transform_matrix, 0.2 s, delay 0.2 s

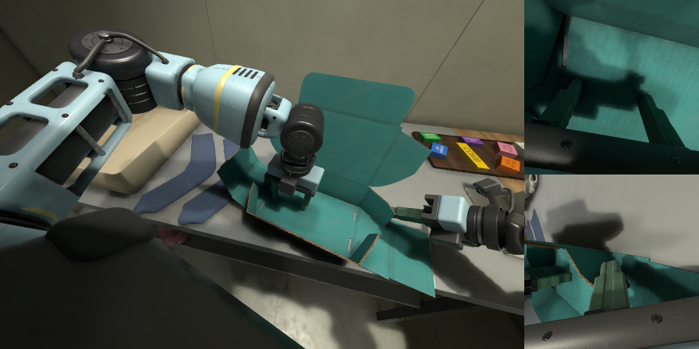R 543 -110 841, 25 72 -64, 29 -69 -67, 0. L 480 108 815, 1 0 -100, 3 -100 0, 69. Base. Head 30 47. Camera 216 39 1190, 59 34 -73, 50 -87 0
right matrix: 0.925 0.286 0.250 0.543 0.017 -0.689 0.725 -0.110 0.380 -0.666 -0.642 0.841; gripper: 0.000
left matrix: 1.000 0.027 0.008 0.480 0.027 -1.000 0.002 0.108 0.008 -0.001 -1.000 0.815; gripper: 0.069
base: 0.000 0.000 0.000
head: 0.518 0.820

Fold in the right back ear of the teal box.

right matrix: 0.929 0.284 0.239 0.525 0.024 -0.689 0.725 -0.055 0.370 -0.667 -0.647 0.846
left matrix: 1.000 0.026 0.003 0.480 0.026 -1.000 0.006 0.108 0.003 -0.006 -1.000 0.802; gripper: 0.070
